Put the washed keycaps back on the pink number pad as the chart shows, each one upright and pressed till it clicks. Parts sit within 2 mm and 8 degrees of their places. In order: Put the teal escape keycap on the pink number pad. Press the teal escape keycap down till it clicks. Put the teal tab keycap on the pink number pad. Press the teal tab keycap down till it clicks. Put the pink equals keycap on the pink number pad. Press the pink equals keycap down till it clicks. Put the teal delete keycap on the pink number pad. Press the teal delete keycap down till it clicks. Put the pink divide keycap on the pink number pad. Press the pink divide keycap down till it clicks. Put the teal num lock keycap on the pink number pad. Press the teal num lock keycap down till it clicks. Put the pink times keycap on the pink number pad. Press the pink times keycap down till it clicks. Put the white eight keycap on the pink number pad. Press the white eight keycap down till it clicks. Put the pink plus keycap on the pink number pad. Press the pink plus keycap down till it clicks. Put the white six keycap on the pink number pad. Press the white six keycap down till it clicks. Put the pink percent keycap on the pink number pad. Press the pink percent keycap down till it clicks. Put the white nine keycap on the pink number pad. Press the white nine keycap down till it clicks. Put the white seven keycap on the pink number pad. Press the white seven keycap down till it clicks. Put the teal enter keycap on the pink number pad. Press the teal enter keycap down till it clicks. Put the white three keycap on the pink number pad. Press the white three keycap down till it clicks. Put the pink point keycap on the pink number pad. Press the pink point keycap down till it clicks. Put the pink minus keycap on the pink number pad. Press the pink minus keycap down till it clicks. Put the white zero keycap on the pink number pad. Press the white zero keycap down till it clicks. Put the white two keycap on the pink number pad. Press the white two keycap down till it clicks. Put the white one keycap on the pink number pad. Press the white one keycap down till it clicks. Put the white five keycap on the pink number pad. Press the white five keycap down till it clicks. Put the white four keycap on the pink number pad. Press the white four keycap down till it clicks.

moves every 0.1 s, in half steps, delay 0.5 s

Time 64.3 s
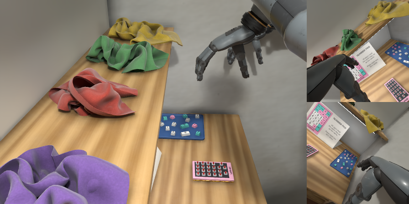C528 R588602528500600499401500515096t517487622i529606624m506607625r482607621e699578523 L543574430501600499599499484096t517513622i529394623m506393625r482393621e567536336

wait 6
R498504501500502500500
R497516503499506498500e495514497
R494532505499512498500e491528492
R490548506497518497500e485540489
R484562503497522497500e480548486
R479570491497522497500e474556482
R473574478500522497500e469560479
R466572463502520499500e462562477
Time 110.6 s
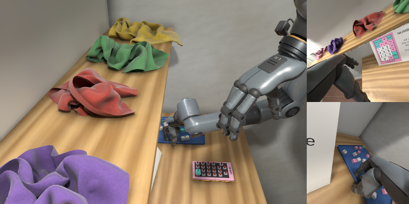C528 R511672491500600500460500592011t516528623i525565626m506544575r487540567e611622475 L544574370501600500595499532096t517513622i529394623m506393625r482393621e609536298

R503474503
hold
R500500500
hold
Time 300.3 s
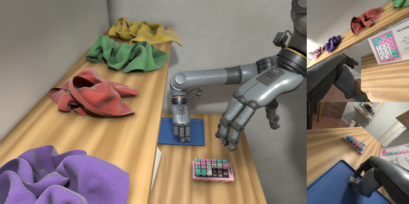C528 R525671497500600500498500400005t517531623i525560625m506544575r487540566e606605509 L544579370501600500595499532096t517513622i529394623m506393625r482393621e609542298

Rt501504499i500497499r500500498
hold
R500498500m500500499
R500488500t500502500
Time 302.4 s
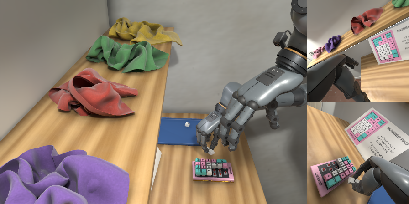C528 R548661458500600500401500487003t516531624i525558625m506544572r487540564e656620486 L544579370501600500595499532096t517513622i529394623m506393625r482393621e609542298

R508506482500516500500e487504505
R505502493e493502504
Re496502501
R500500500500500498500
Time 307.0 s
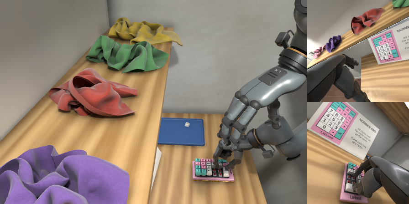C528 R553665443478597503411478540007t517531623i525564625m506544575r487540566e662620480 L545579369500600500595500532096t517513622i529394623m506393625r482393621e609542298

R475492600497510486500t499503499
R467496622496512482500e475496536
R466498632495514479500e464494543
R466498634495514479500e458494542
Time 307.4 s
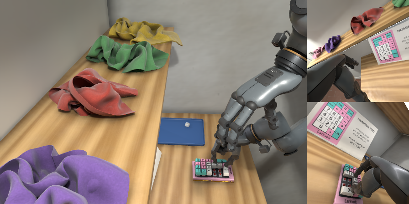C528 R551660450481598503412482543013t517525624i525564625m506544575r487540566e661620481 L544579369501600500595499532096t517513622i529394623m506393625r482393621e609542298

R468500634497514486500e463494537
R468504634499514494500e472492533
R470508634500514498500e474490530
R470512632502514500500e472488529
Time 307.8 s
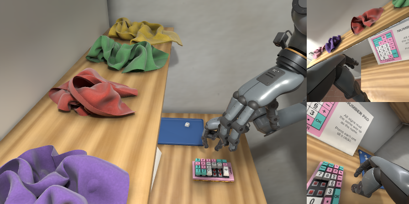C528 R546660473493600501414494550010t517528623i525564625m506544575r487540566e656619488 L544579370501600500595499532096t517513622i529394623m506393625r482393621e609542298

R473516619502512502500e471492525
R477518601502510502500e473494518
R483518573502508502500e478498511
R491516543502506502500e485498505
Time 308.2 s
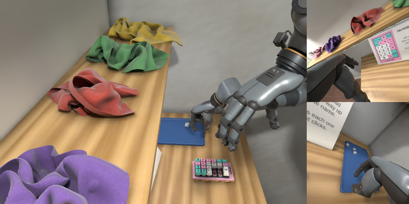C528 R539661502501600499419501559010t517528623i525564625m506544575r487540566e649617496 L544579370501600500595499532096t517513622i529394623m506393625r482393621e609542298

R496512519
hold
hold
hold
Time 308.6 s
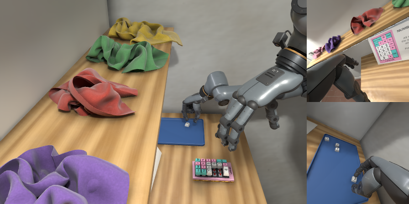C528 R534664524500600500424500565010t517528623i525564625m506544575r487540566e643616501 L544579370501600500595499532096t517513622i529394623m506393625r482393621e609542298

R500502498
R495510497
R489518498
R491526498
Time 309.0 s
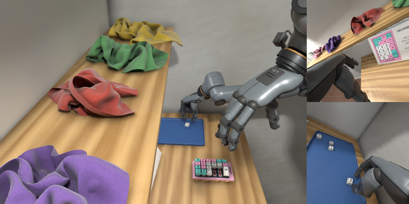C528 R533666527500600500425499566010t517528623i525564625m506544575r487540566e642616501 L544579370501600500595499532096t517513622i529394623m506393625r482393621e609542298

R498526498
R500516500
hold
R502500500
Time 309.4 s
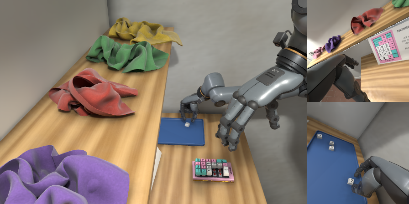C528 R532668526500600500425499566010t517528623i525564625m506544575r487540566e641616500 L544579370501600500595499532096t517513622i529394623m506393625r482393621e609542298

hold
Rt500502500i500496500
Rt500504500i499494500
Rt500504500i499494500
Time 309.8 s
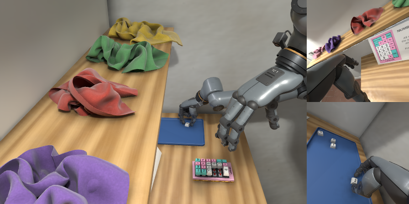C528 R532671526500600501425499566010t517528623i525564625m506544575r487540566e640617499 L544579370501600500595499532096t517513622i529394623m506393625r482393621e609542298

Rt500504500i499494499
Rt500504500i500495500
Rt500501500i500497499m500500499
Rm500500498r500500499
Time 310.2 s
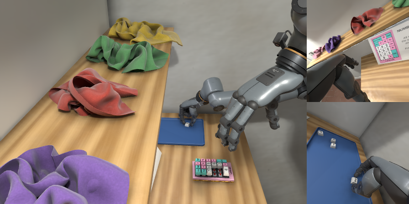C528 R532671526500600501425499566007t517529623i525561625m506544575r487540566e640617499 L544579370501600500595499532096t517513622i529394623m506393625r482393621e609542298

Rr500500498
hold
hold
R500498500
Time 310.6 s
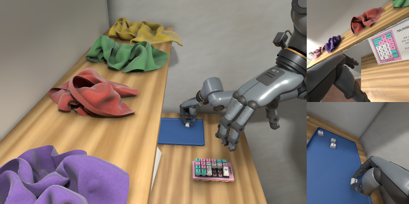C528 R532671526500600501425499566003t516531624i524558626m506544575r487540566e640617499 L544579370501600500595499532096t517513622i529394623m506393625r482393621e609542298

R500488500
R500476500
R502476491
R504480481500496500500
R510480455500492500500
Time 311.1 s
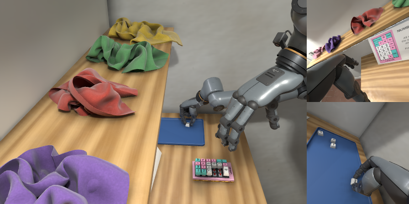C528 R532671526500600501425499566004t516530624i524558625m506544573r487540564e640617499 L544579370501600500595499532096t517513622i529394623m506393625r482393621e609542298

R517478427500490498500
R525480398500488498500e530504487
R529482379498484500500e533504482
R531486370498484498500e528508477
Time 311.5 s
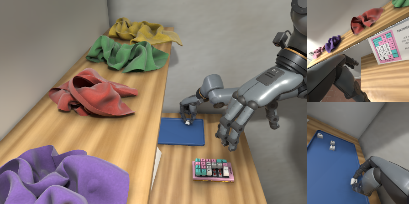C528 R532667524500600501424499565004t516530624i524558625m506544573r487540564e641617500 L544579370501600500595499532096t517513622i529394623m506393625r482393621e609542298

R530490368499484494500e515510476
R528496367497482488500e499514478
R528498367495482485500e485518479
R528502367494484483500e474522477
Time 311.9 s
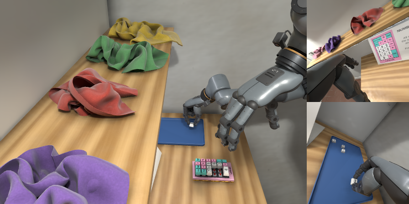C528 R536663507500600501419500559004t516530624i524558625m506544573r487540564e648617497 L544580370501600500595499532096t517513622i529394623m506393625r482393621e609542298

R526504369496484482500
R524504384497486484500
R520506405497488486500
R514508433498490492500
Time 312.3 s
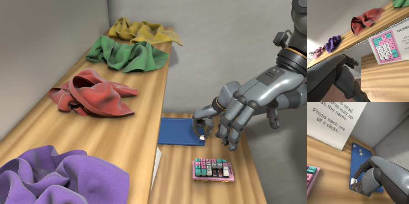C528 R544661475506600499412506547004t516530624i524558625m506544573r487540564e648620492 L544579370501600500595499532096t517513622i529394623m506393625r482393621e609542298

R508508461
R504504483
R503500495498498498500
R500500500
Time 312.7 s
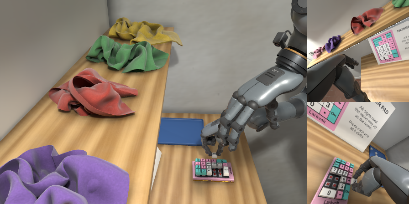C528 R549662453516599498409516538004t516530624i524558625m506544573r487540564e642625485 L544579370501600500595499532096t517513622i529394623m506393625r482393621e609542298

hold
hold
R498502500500502500500
R496506501
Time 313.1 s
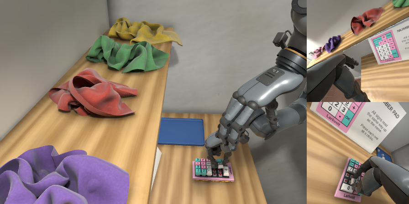C528 R551663445519598499408518535004t516530624i524558625m506544573r487540564e641626483 L544579370501600500595499532096t517513622i529394623m506393625r482393621e609542298

R498512502500502502500
R500514502
R500512500
R500510500
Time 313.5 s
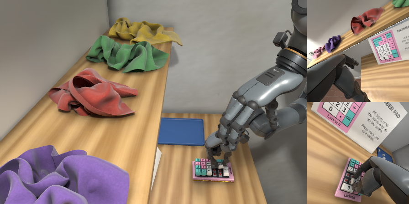C528 R551663445519598498408519534004t516530624i524558625m506544573r487540564e641626483 L544579370501600500595499532096t517513622i529394623m506393625r482393621e609542298

hold
hold
Rm500500499
hold
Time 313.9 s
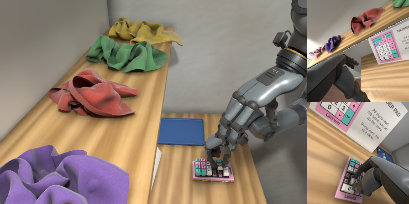C528 R550666446518598498408518536004t516530624i524558625m506544573r487540564e641626483 L544579370501600500595499532096t517513622i529394623m506393625r482393621e609542298

hold
Rt500501500i500499500
Rt500499500i500501500m500500501
Rt500498500i500502500
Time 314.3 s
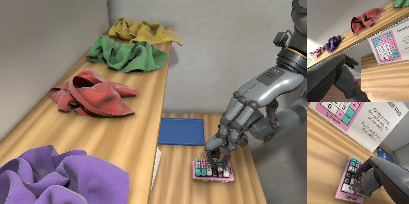C528 R550666446518598498408518536004t516530624i524557625m506544572r487540564e641626483 L544579370501600500595499532096t517513622i529394623m506393625r482393621e609542298

Rt500498500i500503500
Rt500497500i500503500
Rt500495500i500504500
Rt500495500
R500502500t500495500i500504500
hold
